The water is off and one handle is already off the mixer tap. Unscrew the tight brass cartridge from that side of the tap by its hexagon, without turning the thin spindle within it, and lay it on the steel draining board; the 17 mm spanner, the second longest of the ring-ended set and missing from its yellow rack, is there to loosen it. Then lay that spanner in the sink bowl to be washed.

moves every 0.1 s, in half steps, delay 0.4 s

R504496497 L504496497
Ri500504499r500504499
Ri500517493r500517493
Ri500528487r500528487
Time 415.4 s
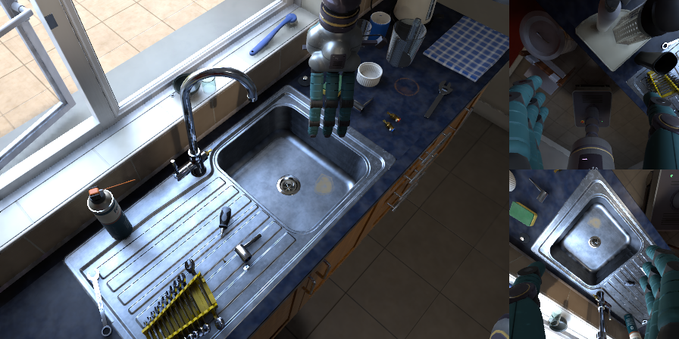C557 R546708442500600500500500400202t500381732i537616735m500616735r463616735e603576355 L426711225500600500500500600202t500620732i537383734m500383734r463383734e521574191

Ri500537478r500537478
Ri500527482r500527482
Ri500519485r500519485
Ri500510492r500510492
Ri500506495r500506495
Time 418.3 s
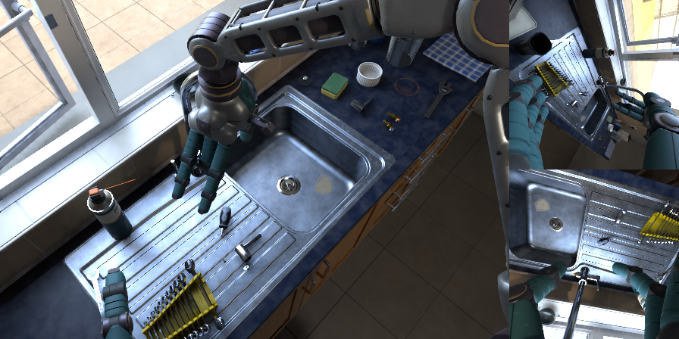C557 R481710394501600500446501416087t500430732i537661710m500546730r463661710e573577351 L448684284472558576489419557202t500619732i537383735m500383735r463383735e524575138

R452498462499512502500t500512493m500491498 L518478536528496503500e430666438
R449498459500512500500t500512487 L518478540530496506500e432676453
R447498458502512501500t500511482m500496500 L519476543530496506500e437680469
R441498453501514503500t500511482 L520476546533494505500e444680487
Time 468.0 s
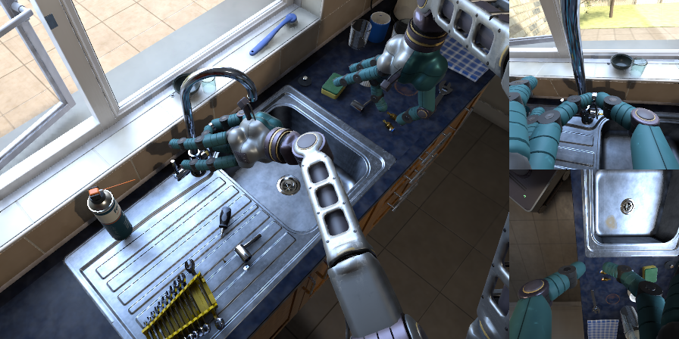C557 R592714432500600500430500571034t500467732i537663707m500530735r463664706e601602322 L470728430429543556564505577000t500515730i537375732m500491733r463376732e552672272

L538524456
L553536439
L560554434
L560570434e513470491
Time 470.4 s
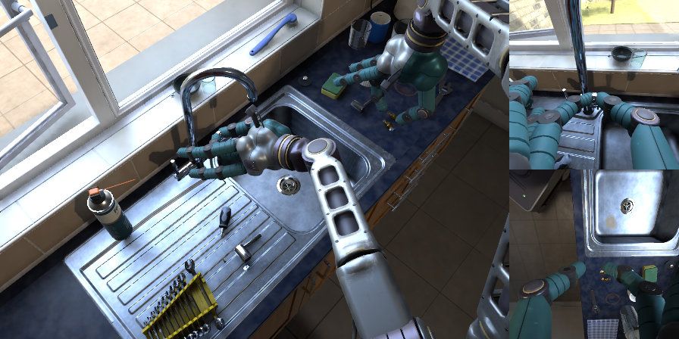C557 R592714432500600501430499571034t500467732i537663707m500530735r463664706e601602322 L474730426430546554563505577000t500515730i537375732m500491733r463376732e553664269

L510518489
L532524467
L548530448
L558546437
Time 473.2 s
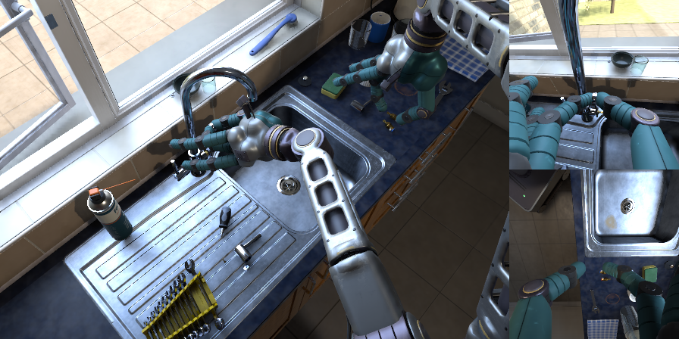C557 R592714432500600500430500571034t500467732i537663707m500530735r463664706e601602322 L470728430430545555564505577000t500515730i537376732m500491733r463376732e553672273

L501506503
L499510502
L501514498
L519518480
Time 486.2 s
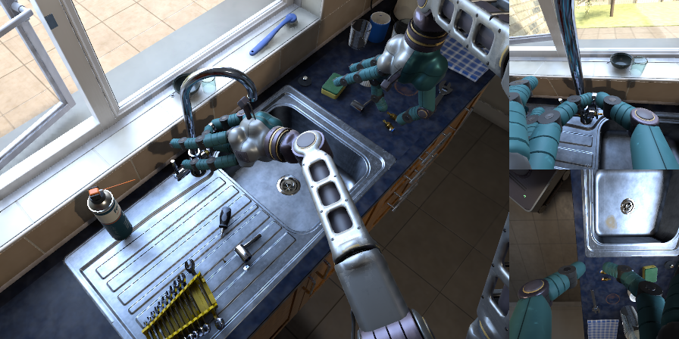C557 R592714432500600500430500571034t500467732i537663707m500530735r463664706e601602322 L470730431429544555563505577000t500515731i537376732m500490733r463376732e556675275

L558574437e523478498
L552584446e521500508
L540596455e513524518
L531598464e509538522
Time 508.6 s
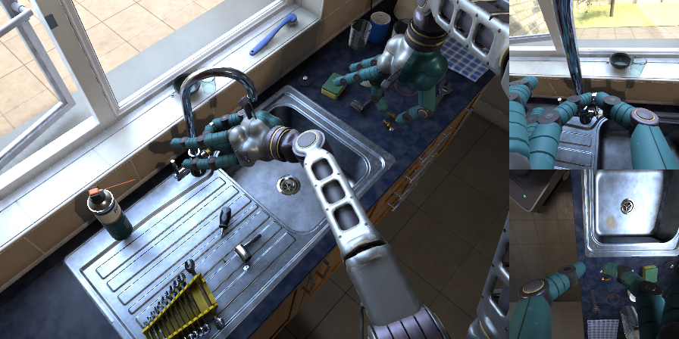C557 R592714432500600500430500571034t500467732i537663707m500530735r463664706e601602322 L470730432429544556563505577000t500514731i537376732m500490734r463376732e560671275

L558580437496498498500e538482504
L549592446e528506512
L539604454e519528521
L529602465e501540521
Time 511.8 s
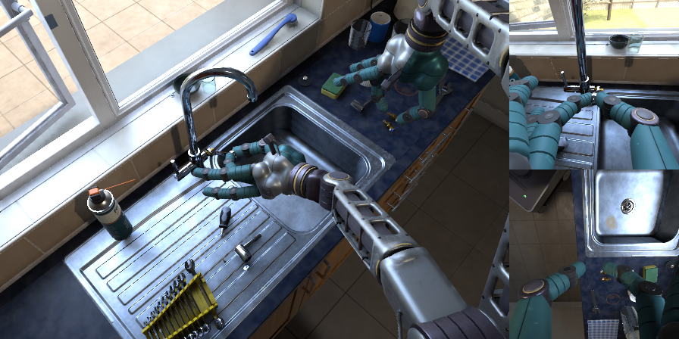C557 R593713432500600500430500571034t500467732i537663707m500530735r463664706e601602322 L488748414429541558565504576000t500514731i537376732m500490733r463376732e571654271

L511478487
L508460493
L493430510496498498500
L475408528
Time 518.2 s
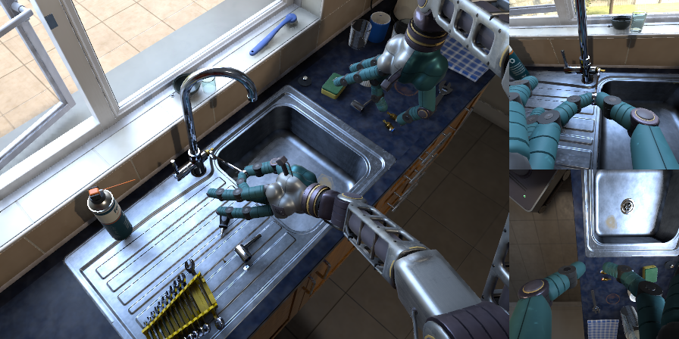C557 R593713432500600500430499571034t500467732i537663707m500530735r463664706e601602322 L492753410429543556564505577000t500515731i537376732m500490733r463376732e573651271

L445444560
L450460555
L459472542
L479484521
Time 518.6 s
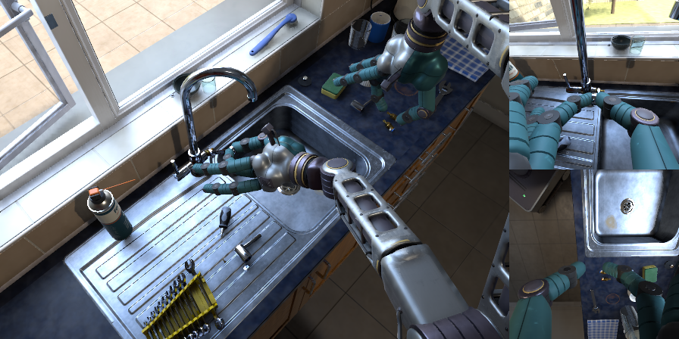C557 R592714432500600500430499571034t500467732i537663707m500530735r463664706e601602322 L484737419429545554563505578000t500515731i537376732m500490733r463376732e567654270

hold
hold
L504494500504502504500
L502496501
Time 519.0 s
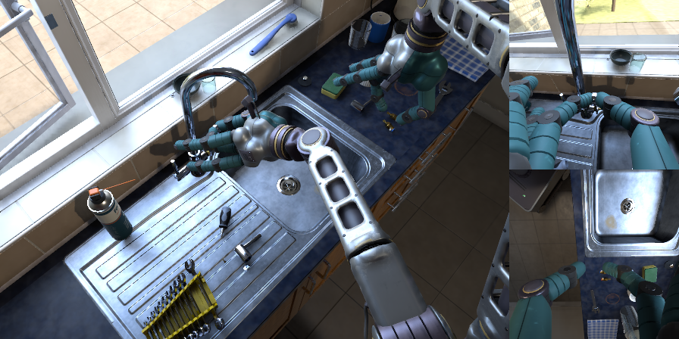C557 R592714432500600500430499571034t500467732i537663707m500530735r463664706e601602321 L472728430430547554563505578000t500515731i537376732m500490733r463376732e560672276

L502502501
L501506503
L498510504
L504514496
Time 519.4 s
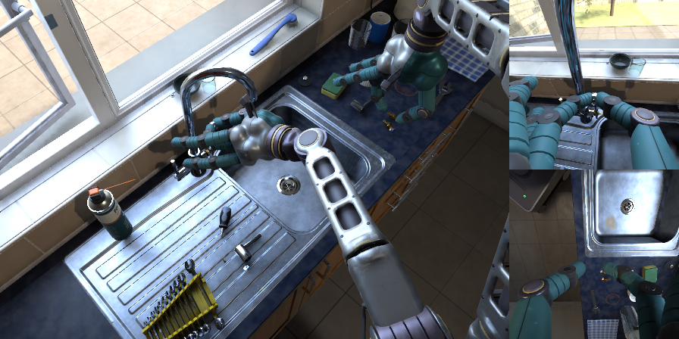C557 R592714432500600500430500571034t500467732i537663707m500530735r463664706e601602322 L471728431429544556564505577000t500515731i537376732m500490733r463376732e560671275

L521516477
L535518462
L540524455
L539528457e525464495
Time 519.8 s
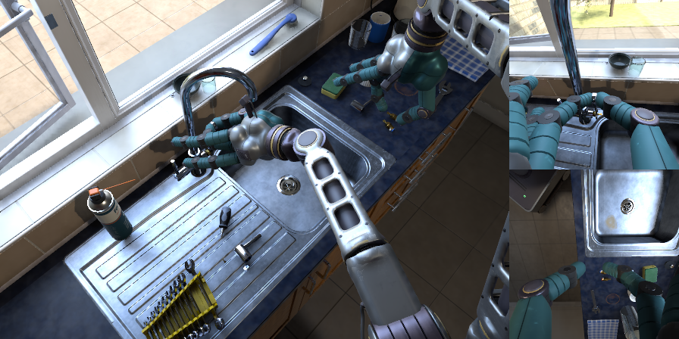C557 R592714432500600500430500571034t500467732i537663707m500530735r463664706e601602322 L471730432429544555564505577000t500515731i537376732m500490733r463376732e560674276

L538532461e526476497
L535534462e521484499
L532538462496498498500e517492502
L528536467e512500504
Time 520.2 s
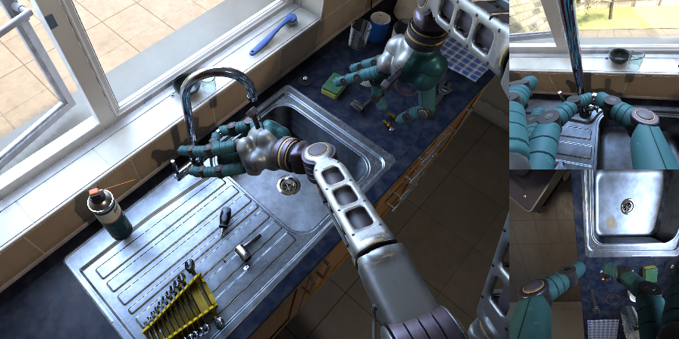C557 R592713432500600500430500571034t500467732i537663707m500530735r463664706e601602322 L476734427429542557564504577000t500515731i537376732m500490733r463376732e563663273

L521528477e506508505
L512516486m500526487e501512507
L510510489e499510506
L511512487e499510506
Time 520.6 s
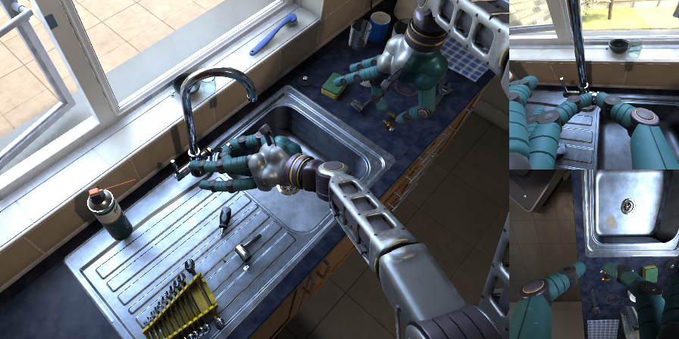C557 R592714432500600500430500571034t500467732i537663707m500530735r463664706e601602322 L484742419429541558565504576000t500515731i537376732m500490733r463376732e571654272

L510510489e501512507
L506508492e499512506
L505502494e497512505
L503498495e497510505
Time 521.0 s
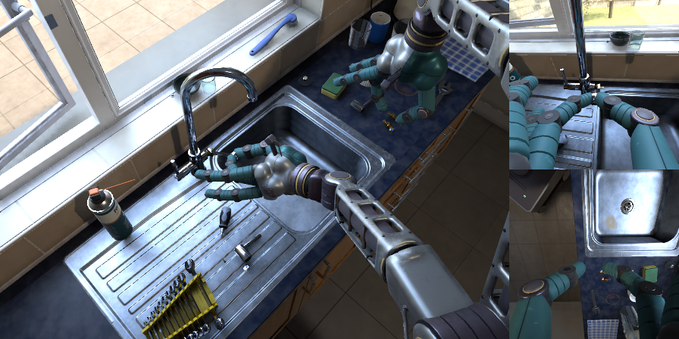C557 R592714432500600500430500571034t500467732i537663707m500530735r463664706e601602322 L487746416429542557564504577000t500515731i537376732m500490733r463376732e572654272

Le496512507
hold
L504496496
L507492495
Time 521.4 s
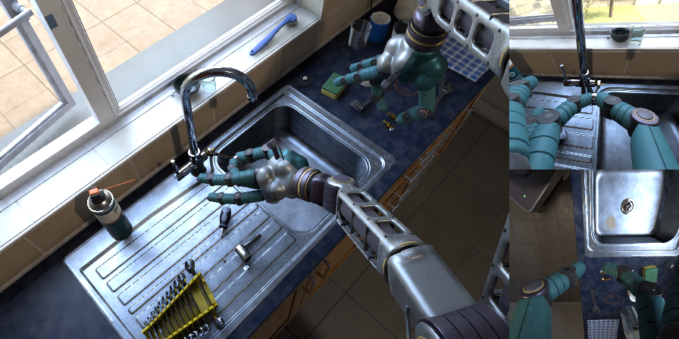C557 R592714432500600500430500571034t500467732i537663707m500530735r463664706e601602322 L488748415429542557564505577000t500515731i537376732m500490733r463376732e572654272

L513486493
L515484487
L517480484
L516476481
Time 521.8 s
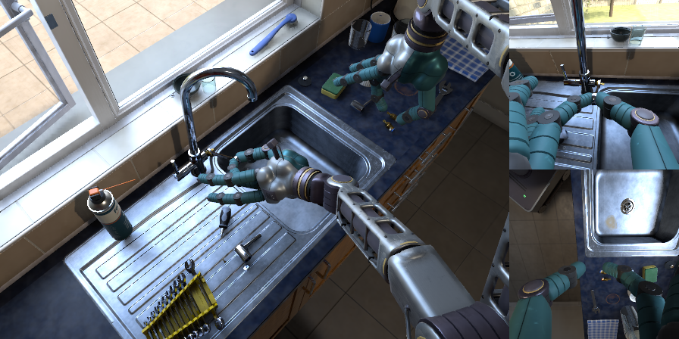C557 R592714432500600500430500571034t500467732i537663707m500530735r463664706e601602322 L488748415429542556564505577000t500515731i537376732m500490733r463376732e572654272

L513464484496498496500
L505448489487498489500
R499498497 L503430495482498482500
R489504495502498505500 L505420494478500478500
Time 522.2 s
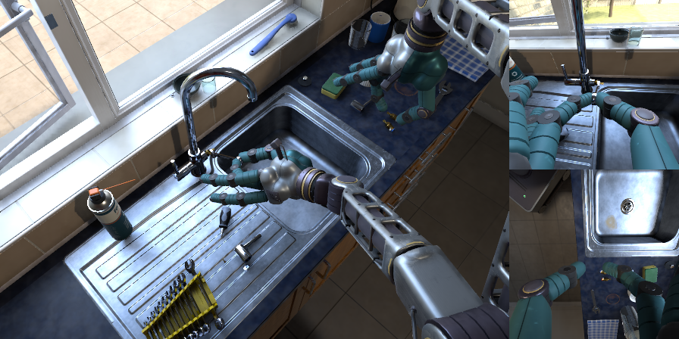C557 R592714432500600500430500571034t500467732i537663707m500530735r463664706e601602322 L491745413429542557564505577000t500515731i537376732m500490733r463376732e574649270

R477514493504496513500 L513418487476502477500
R462524490507492521500 L536436460481502479500
R449534490508490529500 L555456436487500485500
R439542487510490534500 L548468421493500492500
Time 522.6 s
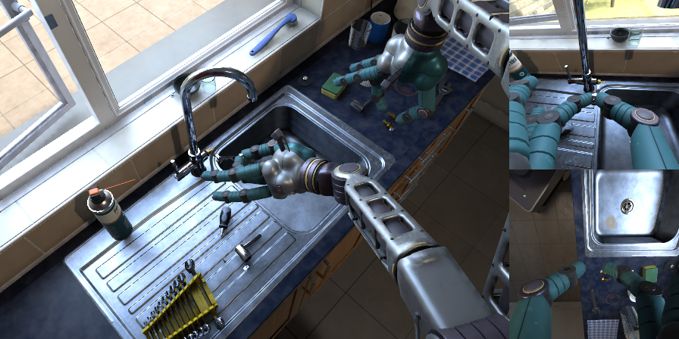C557 R592714432499600500430499571034t500467732i537663707m500530735r463664706e601602322 L492735411433553551564506577000t500515731i537376732m500490733r463376732e567644264

R437546488511490537500 L523474418494500495500e494448450
R435546487512490538500 L484480411e480454445
R432546488512490539500 L457486407e471458441
R432548488512490539500 L446488403e469462437
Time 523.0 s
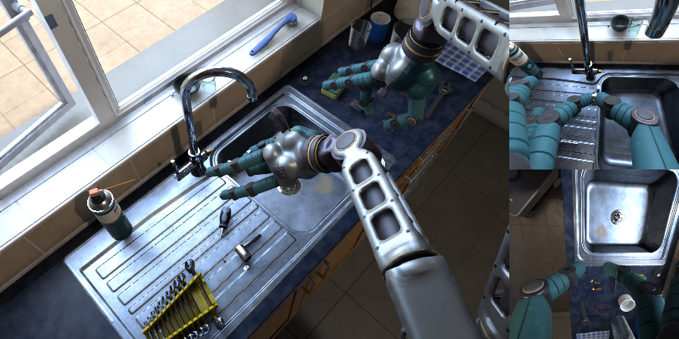C557 R583720431486599503427488567034t500467732i537663707m500530735r463664706e602601320 L499725403440567545565507576000t500515731i537376732m500490733r463376732e562637257

R433550491512490539500 L450488403497498496500e471464438
R434548489511490537500 L452486404e475468438
R434548489511492537500 L450484403e477470439
R434550489510492538500e481544569 L448488402496498498500e477474439
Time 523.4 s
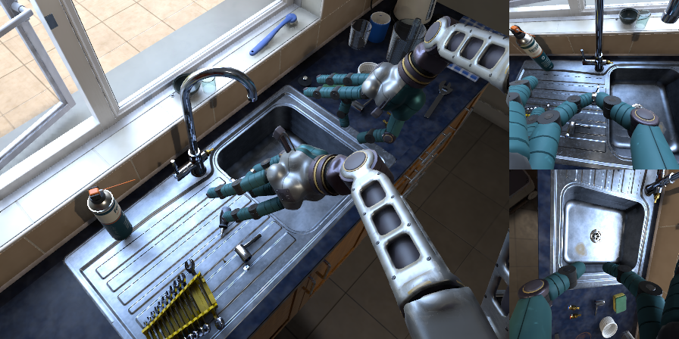C557 R565731428456590507428461558035t500467732i537663707m500530735r463664707e601602323 L497721383442568544566507575000t500515731i537376732m500490733r463376732e560621238

R433550491512492539500 L449486405e480476438
R434552494511490537500 L449488405e481480439
R430552492511490537500 L450486403e484480438
R432550493511492537500 L448488402e484482438
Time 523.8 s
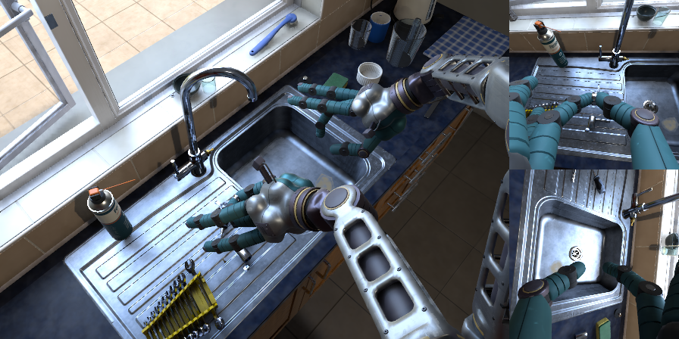C557 R550742426434575508437439549035t500467732i537663708m500530735r463664707e597609334 L487720363442568544566507575000t500515731i537376732m500490733r463376732e556612223

R432548493509492536500 L454488412e485486445
R432540502507494530500 L473492446e488496471
R431532512505496521500 L491492482e492504498
R431518521503500513500 Le494508513
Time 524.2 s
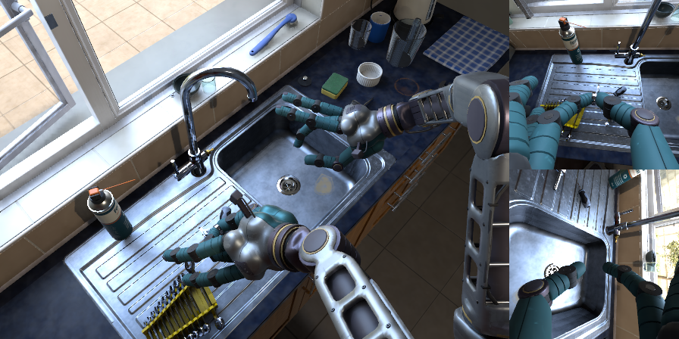C557 R536752425418557506450423540035t500467732i537663708m500530735r463664707e594618346 L478718345442569544566507575000t500515731i537376732m500490733r463376732e555608211

R432508529502502505500
R433502531
R432500533
R430500532 L504496497498500499500
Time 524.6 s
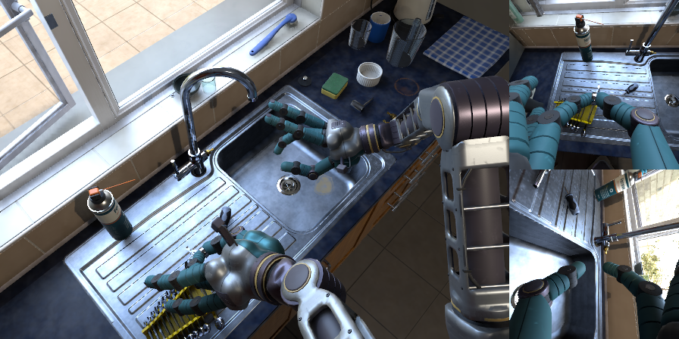C557 R518761426407537502466412533035t500467732i537663708m500530735r463664707e588637363 L471717334443569544566507575000t500515731i537376732m500490733r463376732e553605202

R434502534
R436500533 L501496498
R443500529
R456498521
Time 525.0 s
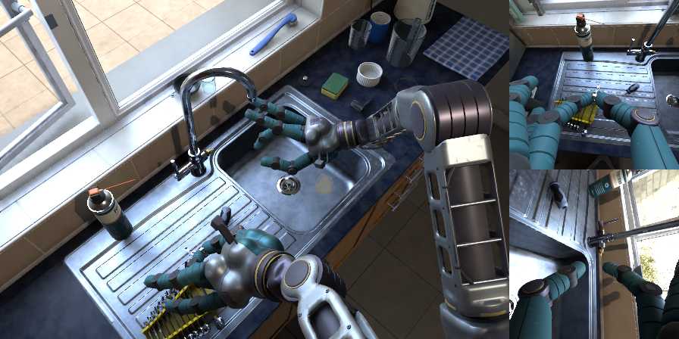C557 R505762432407536502467412534035t500467732i537663708m500530735r463664707e584640365 L471717334442570543565508575000t500515731i537376732m500490733r463376732e553605202

R474498512
R491496504
R499494502
hold
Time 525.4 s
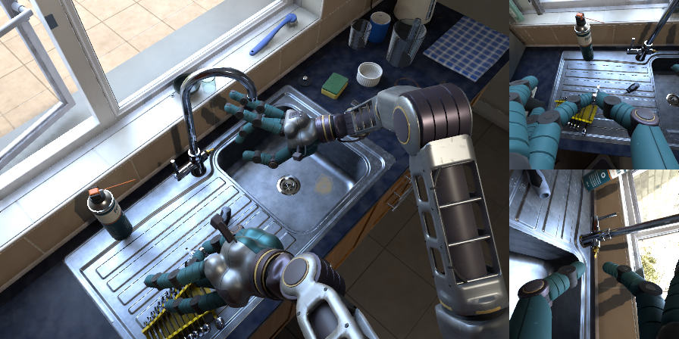C557 R489764440407536502467412534035t500467732i537663708m500530735r463664707e578646367 L471717334443570542565508575000t500515731i537376732m500490733r463376732e553605202

hold
hold
hold
R504494497
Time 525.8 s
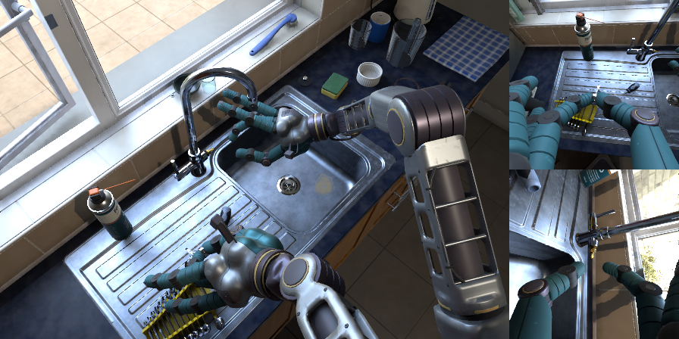C557 R487764441407536503467412533035t500467732i537663708m500530735r463664707e577646367 L471717334443570542565508575000t500515731i537376732m500490733r463376732e553605202

hold
hold
R503496499
hold
hold
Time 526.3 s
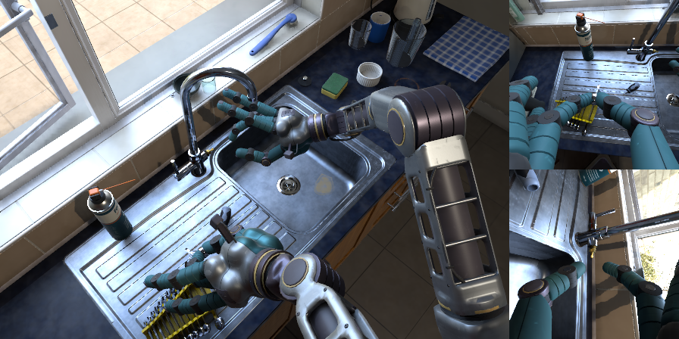C557 R487764441407536503467412533035t500467732i537663708m500530735r463664707e577646367 L471717334443570542565508575000t500515731i537376732m500490733r463376732e553605202

R499496497
R490500497498500499500
R476504499497500496500
R464510500496500496500
R455514500496500496500
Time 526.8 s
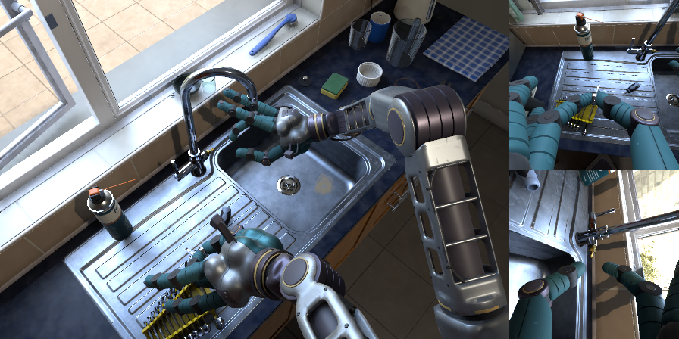C557 R487764441407536503467412533035t500467732i537663708m500530735r463664707e577646367 L471717334443570542565508575000t500515731i537376732m500490733r463376732e553605202

R453518499496500494500
R453516499496500494500
R455514500496502496500 Lt500485494m500527486
R462512499497502496500
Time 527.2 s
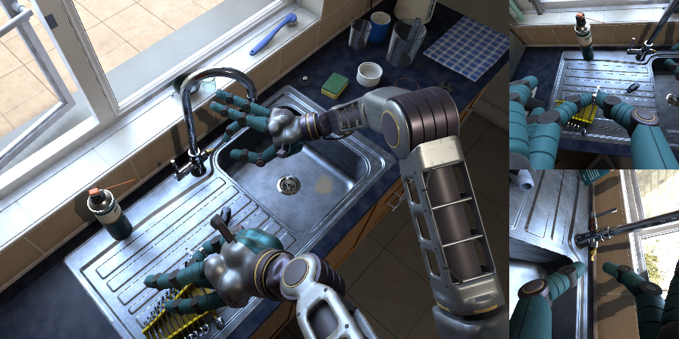C557 R481766441408538502465413536035t500467732i537663708m500530735r463664707e575647367 L471717334443570542565508575000t500515731i537376732m500490733r463376732e553605202

R468510497499502497500
R474506498
R479506498
R486502497
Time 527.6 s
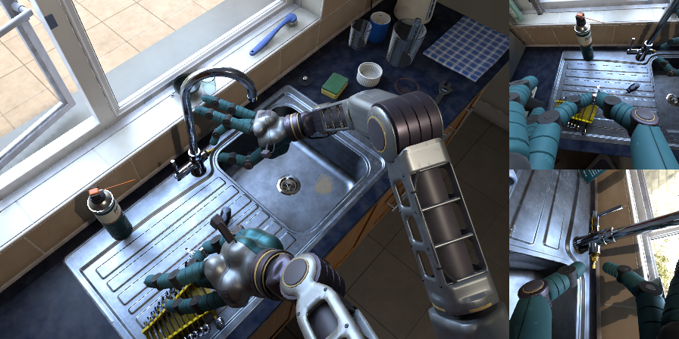C557 R470771442409542499461417539035t500467732i537663708m500530735r463664707e568652368 L471717334443570542565508575000t500515731i537376732m500490733r463376732e553605202

R490500497
hold
R499496497
hold
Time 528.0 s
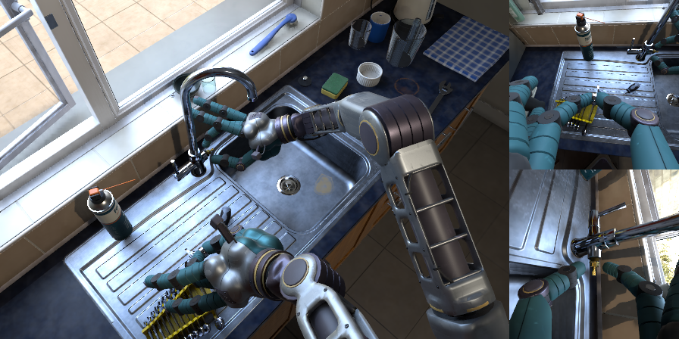C557 R465774442410543500461417540035t500467732i537663708m500530735r463664707e566654368 L471717334443570542565508575000t500515731i537376732m500490733r463376732e553605202

hold
Rm500499500
Rt500505500m500495500
hold
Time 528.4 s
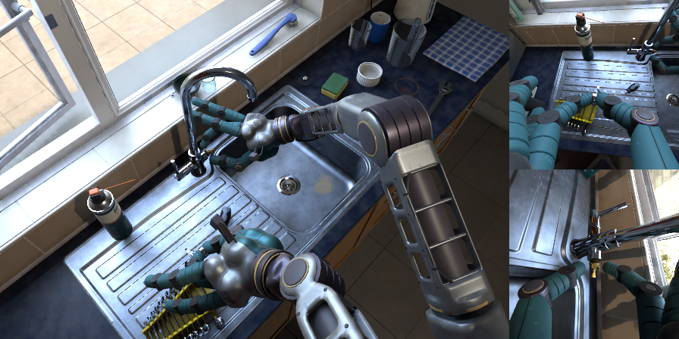C557 R464774442410543500461417540035t500467732i537663708m500530735r463664707e565654368 L471717334443570542565508575000t500515731i537376732m500490733r463376732e553605202

Rt500505500m500495500
Rt500505500m500495500
Rt500505500m500495500
Rt500505500m500495500
Rt500505500m500499500
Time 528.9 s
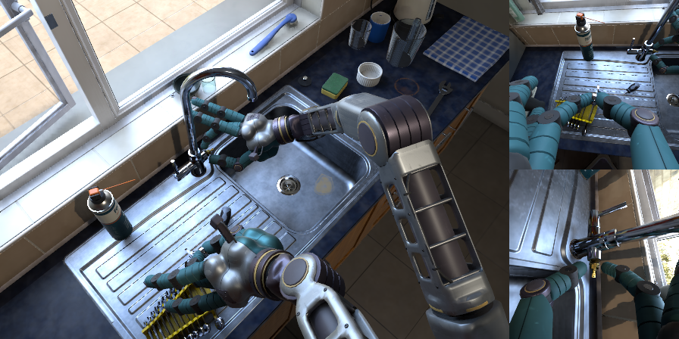C557 R464774442410543500461417540027t500471732i537663708m500526735r463664707e565654368 L471717334443570542565508575000t500515731i537376732m500490733r463376732e553605202

Rt500501500m500498499
Rt500505498i500498502m500490496r500497503
Rt500509496i500493506m500482493r500492507
Rt500512494i500488510m500478491r500488510
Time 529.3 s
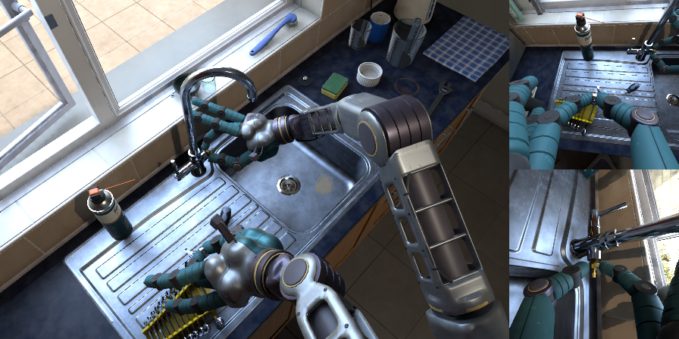C557 R464774442410543500461417540017t500476732i537663708m500522735r463664707e565654368 L471717334443570542565508575000t500515731i537376732m500490733r463376732e553605202

Rt500512495i500489509r500489509
Rt500513495i500490508m500479492r500490508
Ri500490507m500478491r500490507
Rt500513495r500491506
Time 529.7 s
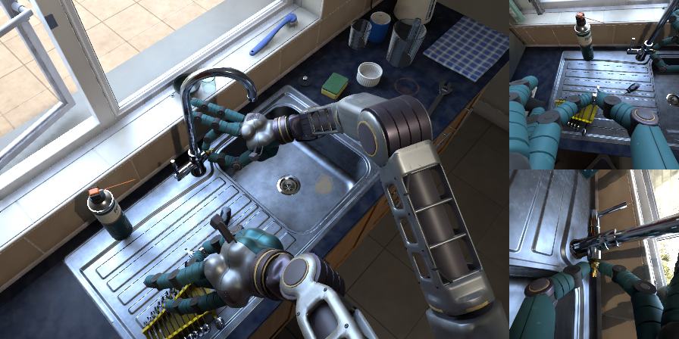C557 R464774442410543500461417540013t500478731i537657713m500519734r463657713e565654368 L471717334443570542565508575000t500515731i537376732m500490733r463376732e553605202

Rt500515494i500495503m500476490
Rt500517493i500494504m500473488r500493504
Ri500493504r500493504
R506494501r500493504
